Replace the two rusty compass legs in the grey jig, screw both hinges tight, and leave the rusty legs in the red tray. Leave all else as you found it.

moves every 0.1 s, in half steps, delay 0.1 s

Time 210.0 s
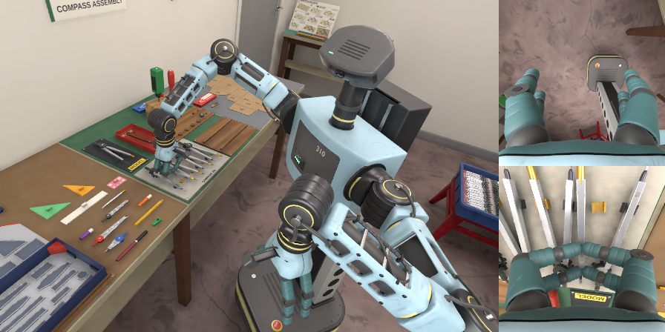C539 R447674457505599510460511409000t519492608i519507609m481507608r481492608e488582503 L529626325499600500460500592112t519566631i519434631m481434631r481566631e592605298

R505472504r500502500
R505474508i500497497
R508478512
R510486520r500501499
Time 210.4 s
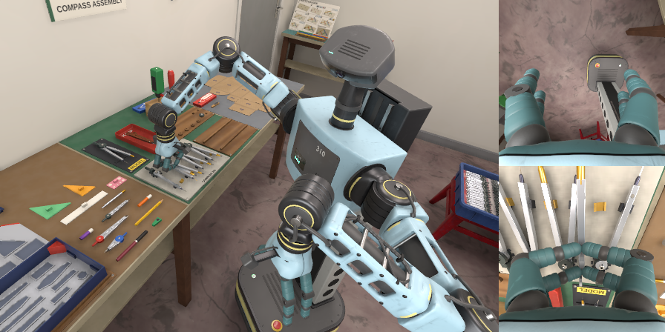C539 R448670457504599510460511409000t519492608i519507609m481507608r481492609e490581505 L529626325499600500460500592112t519566631i519434631m481434631r481566631e592605298

R516490528
R523494543m500498499
R527496554500502500500
R533498562
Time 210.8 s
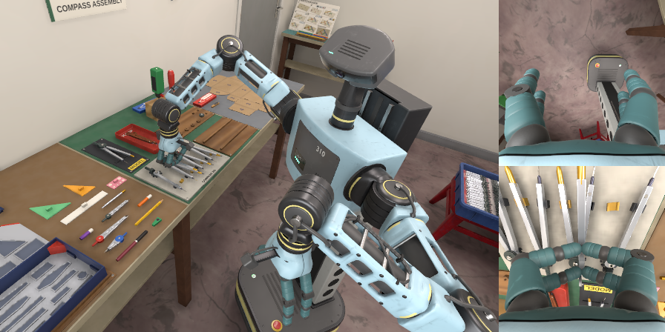C539 R451669464504599510459511409000t519492608i519507608m481507608r481492608e493581511 L529626325499600500460500592112t519566631i519434631m481434631r481566631e592605298

R536498567499502498500
R538498571
R538500573
R539500575
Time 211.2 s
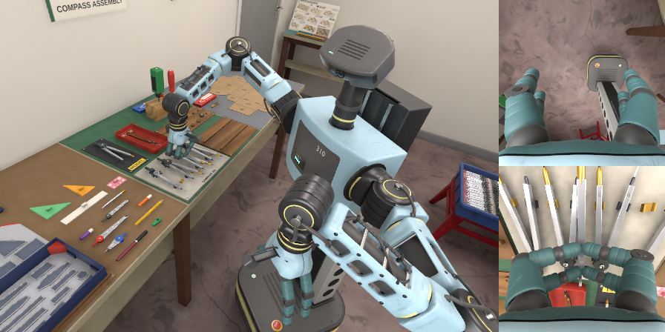C539 R456668475505600508459510409000t519492608i519507608m481507608r481492608e502586524 L529626325499600500460500592112t519566631i519434631m481434631r481566631e592605298

R538500573502502499500e562558567
R540500569e561532551
R540500569e555484526
R541498571e557440511
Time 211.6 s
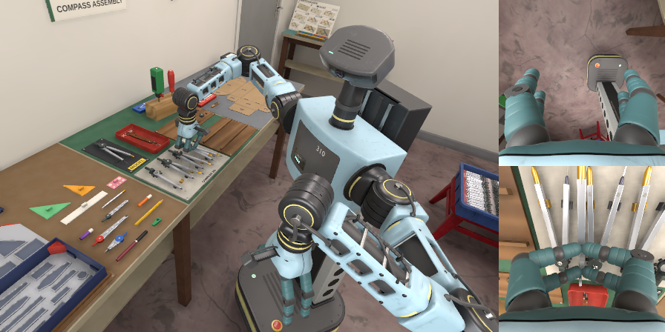C539 R462669487505600508458509410000t519492608i519507608m481507608r481492608e512592533 L529626325499600500460500592112t519566631i519434631m481434631r481566631e592605298

R541496576501502497500e558426501
R540496577501502497500
R539498575
R538500573
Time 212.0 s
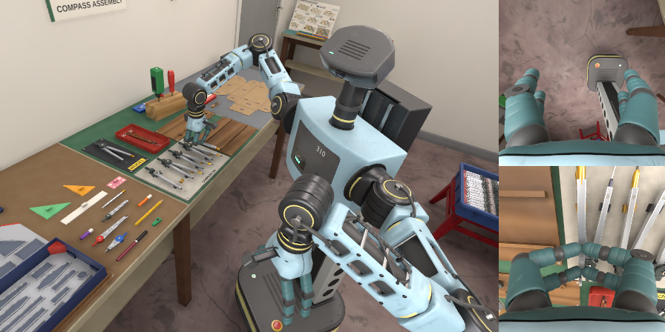C539 R469669499506599508458510410000t519492608i519507608m481507608r481492608e522580534 L529626325499600500460500592112t519566631i519434631m481434631r481566631e592605298

R539502572
R537506569
R534512564501502497500
R529516553
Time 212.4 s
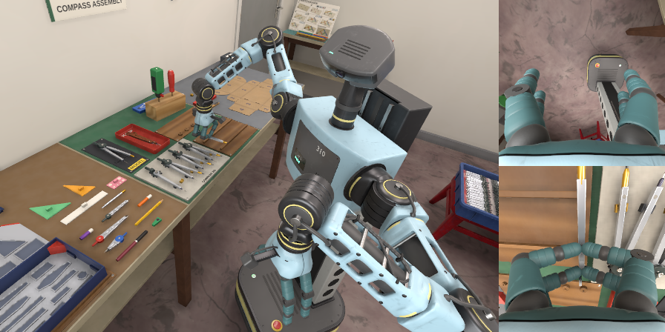C539 R475670511506599508458510410000t519492608i519507608m481507608r481492608e530575533 L529626325499600500460500592112t519566631i519434631m481434631r481566631e592605298

R524518544
R518518531
R511516521
R506516510
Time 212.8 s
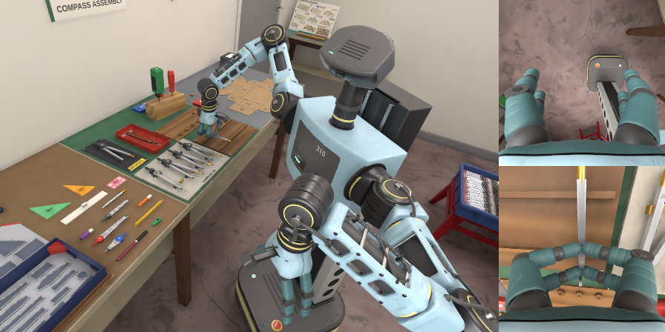C539 R478673517507599508457510410000t519492608i519507608m481507608r481492608e533574533 L529626325499600500460500592112t519566631i519434631m481434631r481566631e592605298

R505514504
R503510501
R503506501
hold
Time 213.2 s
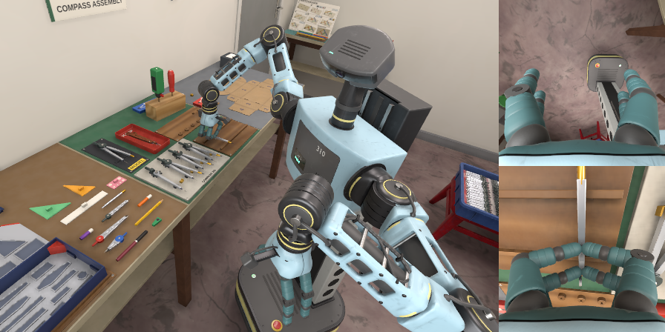C539 R478675517507599508457511410000t519492608i519507608m481507608r481492608e532574533 L529626325499600500460500592112t519566631i519434631m481434631r481566631e592605298

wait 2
R502500499
hold
R502502499i500497498r500502498
R501502502
R501502502
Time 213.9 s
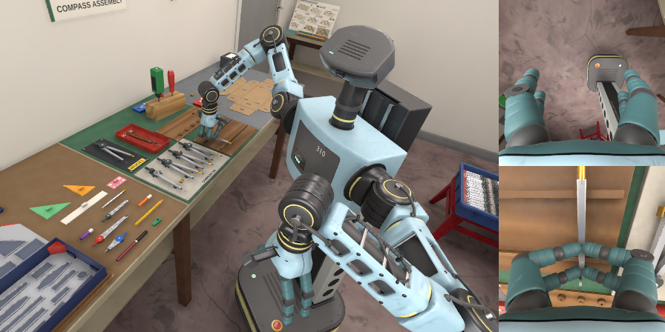C539 R478676517507599508457511410000t519492608i519507609m481507608r481492608e531575533 L529626325499600500460500592112t519566631i519434631m481434631r481566631e592605298

R501502502
R502502499
R502502499
R502502499
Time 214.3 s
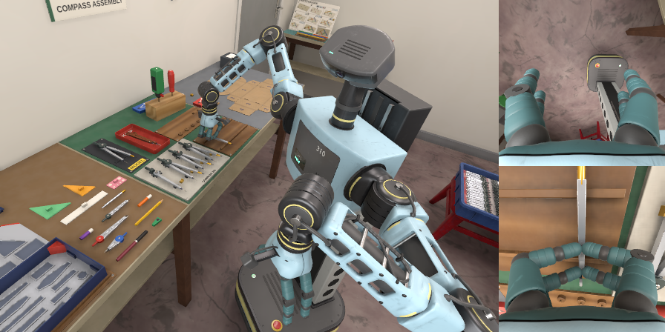C539 R478676517507599508457511410000t519492608i519507609m481507608r481492608e531575533 L529626325499600500460500592112t519566631i519434631m481434631r481566631e592605298

hold
R503504501
R502500499
hold
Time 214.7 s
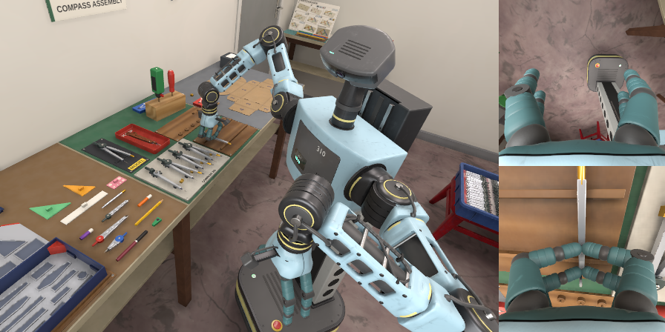C539 R478676517507599508457511410000t519492608i519507609m481507608r481492608e531575533 L529626325499600500460500592112t519566631i519434631m481434631r481566631e592605298

hold
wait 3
Rt500501499i500498499m500499499r500501500
Rt500501500i500499500m500499500r500501500
Rt500498500i500502500m500502500r500498500
